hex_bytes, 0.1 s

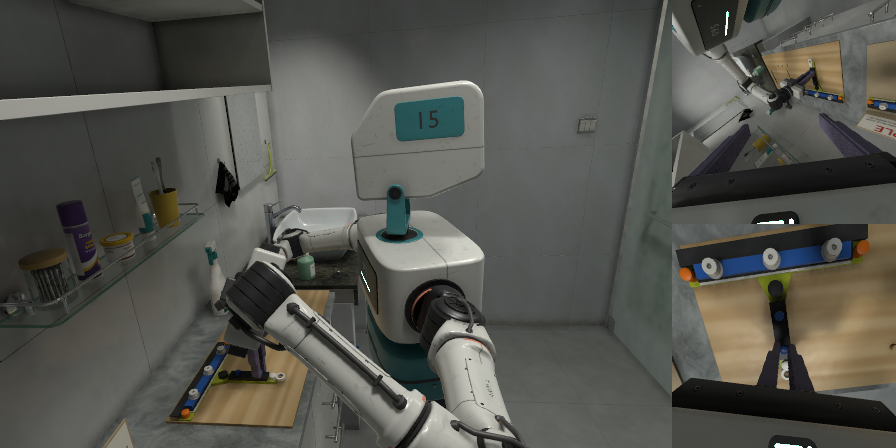R -257 721 913, -2 100 0, 39 1 92, 15. L -169 342 617, -28 48 83, -32 77 -55, 128. Base. Camera 765, -2 33 94, 100 7 0

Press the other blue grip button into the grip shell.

7FF7F17FA8007FF822F05800800800800800800001800800800
